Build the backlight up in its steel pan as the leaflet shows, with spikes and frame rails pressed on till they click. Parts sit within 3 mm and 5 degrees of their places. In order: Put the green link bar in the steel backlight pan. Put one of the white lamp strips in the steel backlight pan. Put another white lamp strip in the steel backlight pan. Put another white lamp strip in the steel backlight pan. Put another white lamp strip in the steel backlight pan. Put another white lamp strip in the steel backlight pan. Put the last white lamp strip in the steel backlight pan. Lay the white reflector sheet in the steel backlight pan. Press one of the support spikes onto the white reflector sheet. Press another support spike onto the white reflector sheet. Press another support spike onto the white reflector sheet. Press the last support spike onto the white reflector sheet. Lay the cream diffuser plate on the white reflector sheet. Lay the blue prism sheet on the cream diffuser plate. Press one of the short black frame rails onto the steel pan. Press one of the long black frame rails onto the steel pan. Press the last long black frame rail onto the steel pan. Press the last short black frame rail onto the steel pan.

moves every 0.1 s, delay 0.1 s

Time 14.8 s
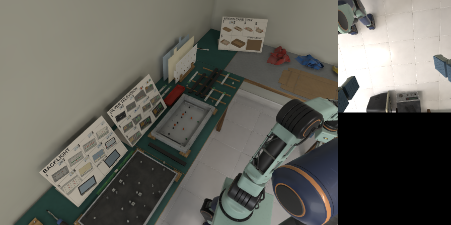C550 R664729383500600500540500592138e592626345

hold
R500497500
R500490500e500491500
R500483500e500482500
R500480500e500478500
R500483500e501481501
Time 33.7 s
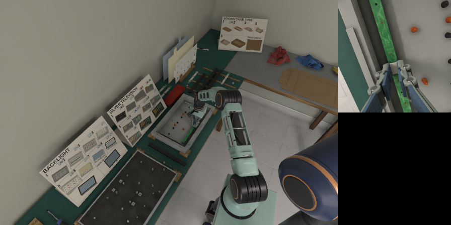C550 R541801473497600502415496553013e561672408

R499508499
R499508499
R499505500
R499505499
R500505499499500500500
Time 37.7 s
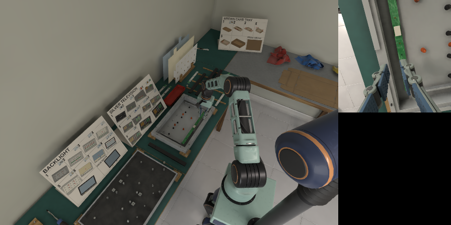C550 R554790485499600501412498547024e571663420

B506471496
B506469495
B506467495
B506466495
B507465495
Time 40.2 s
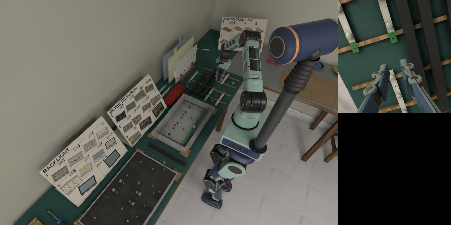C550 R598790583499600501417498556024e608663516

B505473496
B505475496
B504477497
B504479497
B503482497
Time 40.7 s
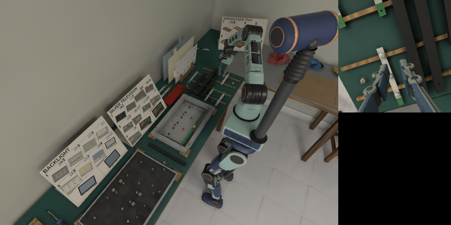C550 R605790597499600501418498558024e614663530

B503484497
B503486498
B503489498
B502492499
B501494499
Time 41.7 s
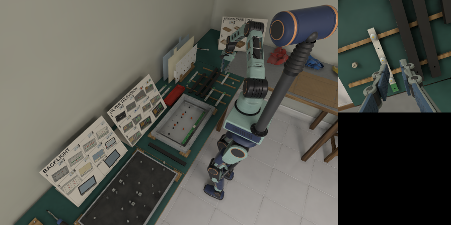C550 R611790607499600501419498559024e619663540

R502500499
R509501491500496499500
R516504485499493499500
R513513488499495500500
R506522495
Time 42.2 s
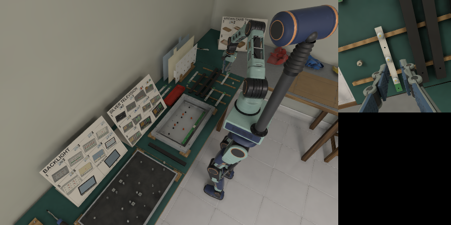C550 R614791604500600500416499554024e621661539

R501518497500499499500
hold
R500499500500500500500
hold
hold
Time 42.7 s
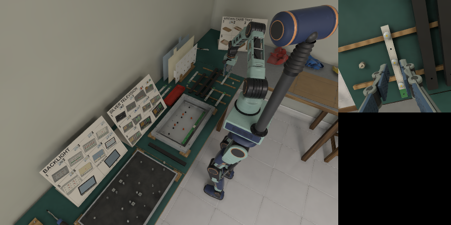C550 R616797602500600500415500552024e622664540

R499508499
R499516498
R500518499
R500514500500499500500
R500509500
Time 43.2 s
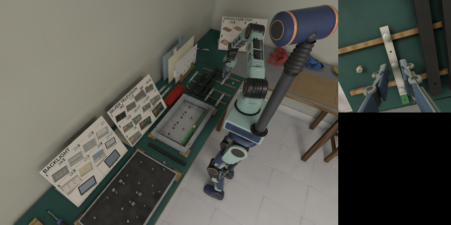C550 R616802602500600500415500553024e622668542

R500506501
R500504500
hold
R500501500
R500500500500500500476
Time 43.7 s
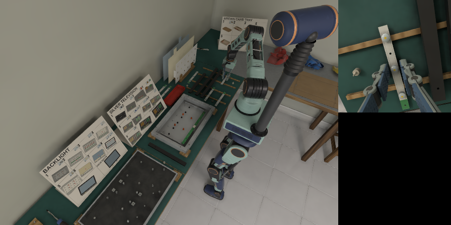C550 R616805602500600500414500552024e622670543

hold
hold
hold
hold
hold
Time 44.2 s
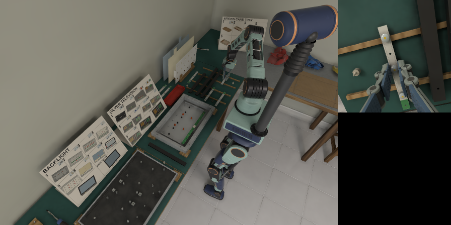C550 R616805602500600500414500552015e622670543

hold
hold
R500486500
R499471499500501500500
R493458493501505499500
R485456484500509499500
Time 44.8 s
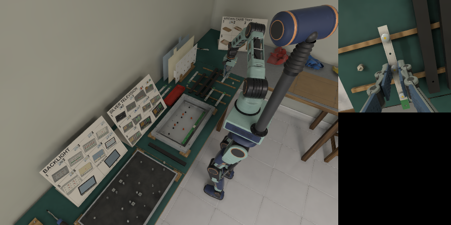C550 R615797601500600500415500553015e622666541

R472466471500517498500
R462483459500523497500
R456494453501526497500
R455497452501526498500
R456499452500527499500e456482478
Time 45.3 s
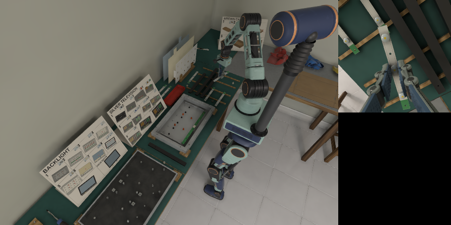C550 R597785582504600502441501581015e606646529

R457500452500526500500e458486478
R456500452500526501500e461488476
R457500452500525501500
R457500452499525501500
R457501451500525501500
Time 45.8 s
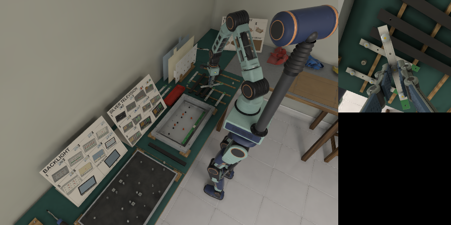C550 R574785555504600501486500599015e584638516

R458501451500525502500
R458501451500525502500
R458503452499525502500
R459507452499524503500
R463516456500522503500
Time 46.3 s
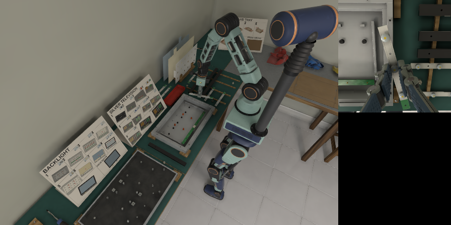C550 R551786528502600500533500594015e567635500

R469525463500519502500
R481531478499511501500
R494529494
R500520501500501501500
R500509501
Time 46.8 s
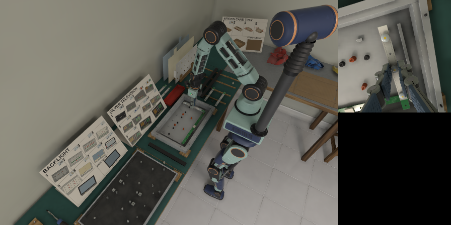C550 R541800515500600499553500585015e554643497

R500503500
hold
hold
hold
R501501499499499500500
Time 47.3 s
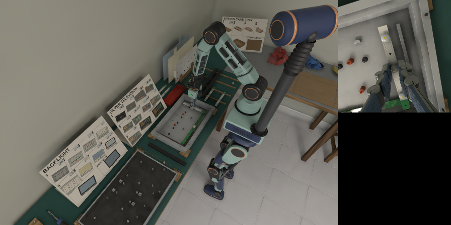C550 R541801515500600500554500584015e554645499

R503502499
R502504499
R501506499
R500506500
R500505501
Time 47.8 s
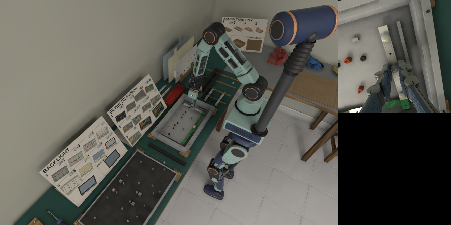C550 R542803515500600499553501585015e554647501

R500505501
R500505500
hold
hold
R500502500500500500510
R500502500500500500505
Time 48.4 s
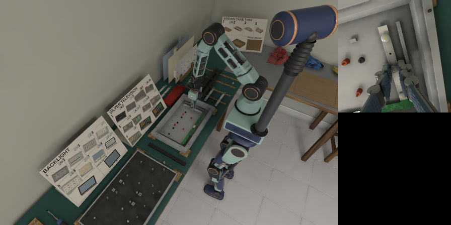C550 R542805515500600499553501585015e553648502

hold
R499500500
hold
hold
hold
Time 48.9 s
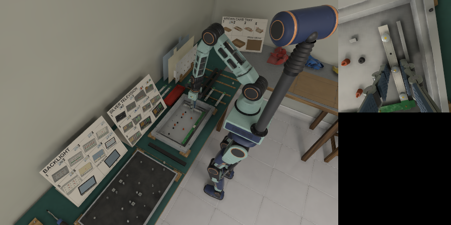C550 R541805515500600499553501585025e553649502

hold
hold
hold
R500485500
R500469501500500500504
R501456506499502503500
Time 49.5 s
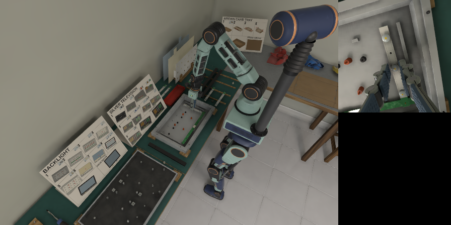C550 R541801515499600499553501585020e554647501

R503451515498506506500e537464490
R505463535497513509500
R504479554495520511500
R504489565495524507500
R504491567497526501500
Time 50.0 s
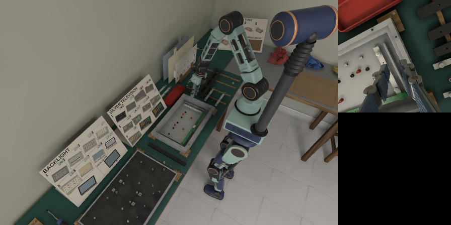C550 R543782533485599496570513570024e572633502

R502492564498527495500
R502495564499528493500
R504498565500529493500
R505500565501529493500
R506502565501530495500
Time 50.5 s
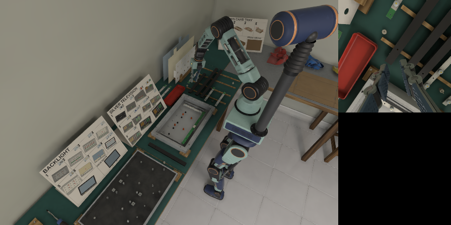C550 R545779569493600498597507524024e565644510

R506505564501532496500
R508508565500534498500
R507512562500533499500
R507523554501530499500
R504533542501525499500
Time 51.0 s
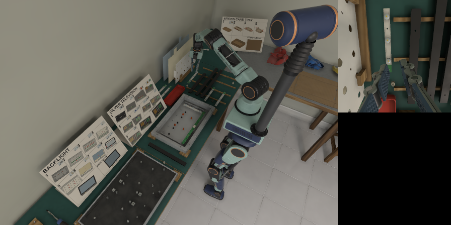C550 R548784603500600499594500465024e560669525

R502537524501515500500
R501533509
R499519501
hold
hold
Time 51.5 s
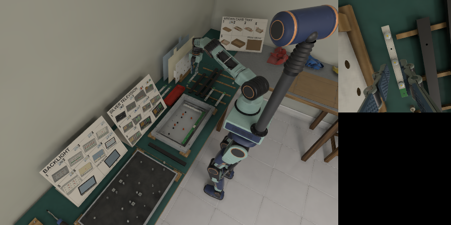C550 R549799611500600499586499448024e564690534

hold
R501508500
R501516500
R501517500
R500513501
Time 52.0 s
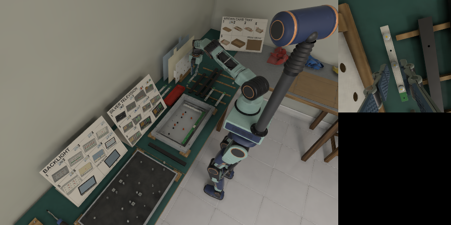C550 R549803611500600499586500448024e564692535

R501510500
R500507500
R499504500
hold
hold
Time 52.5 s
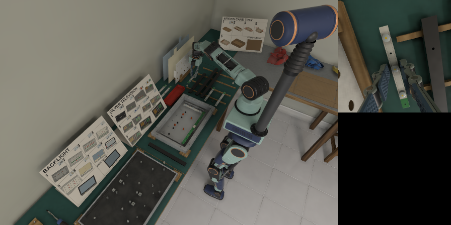C550 R549807611500600499586500448024e565696535

R500500500500500500476
hold
hold
hold
hold
hold
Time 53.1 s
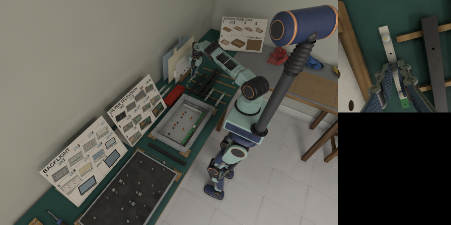C550 R549807611500600499586500448013e565696535

hold
hold
R500487500
R500472499e494478492
R499456494500498500500
R498451485499494499500
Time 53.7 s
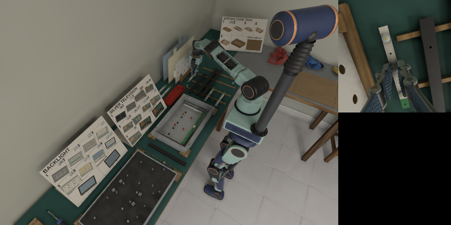C550 R549801611499600500586501448013e564691534

R493461466498487498500
R490479448497480497500
R488491439497476497500
R489496438497475497500
R489499436497475497500
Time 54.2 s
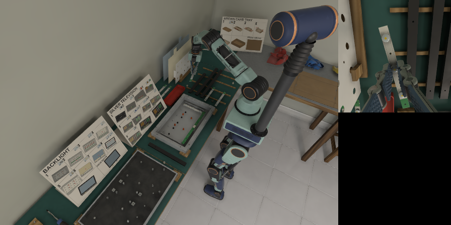C550 R545785591502600498596498474013e556666520

R489499437497475497500
R489500437497474498500e491474465
R490500437498474498500e493476466
R490501436499474499500e498475468
R491500438499475500500e502477471
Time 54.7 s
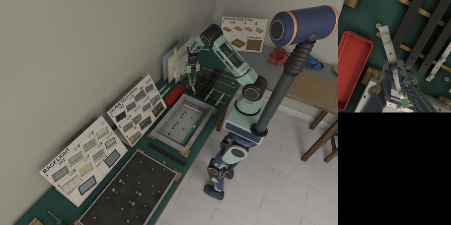C550 R540784556507600498597494522013e552650501

R491501437498474501500e504479472
R491502437498473501500
R492504438499473502500
R493507439499474503500
R495515444499476504500
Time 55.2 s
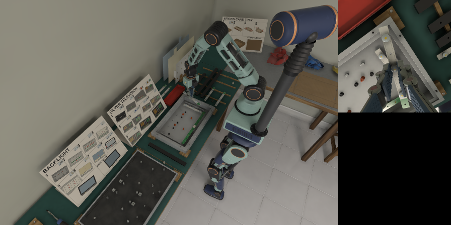C550 R535785522505600500575496566013e554638486

R496524453499480504500
R498529473498488503500
R499528491
R499519500
R500510501
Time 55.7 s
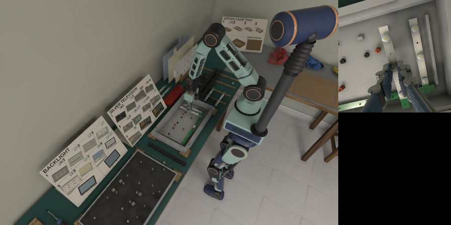C550 R534797503500600500552500585013e550642487

R500503500
hold
hold
R500504501
R500507501501500500500
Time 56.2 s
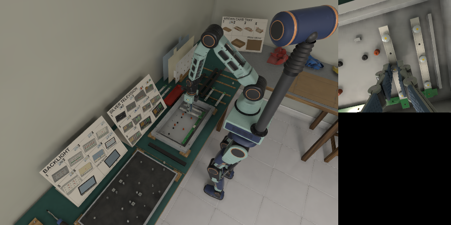C550 R534800503500600499553501585013e550644490

R500507500
R500505500
R500505500
R500505500
hold
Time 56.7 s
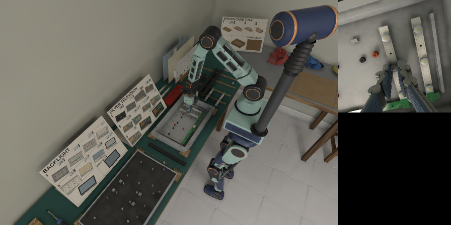C550 R534804503500600500553500585013e548647491

hold
R500501500500500500510
R500501500500500500507
hold
R500501500
hold
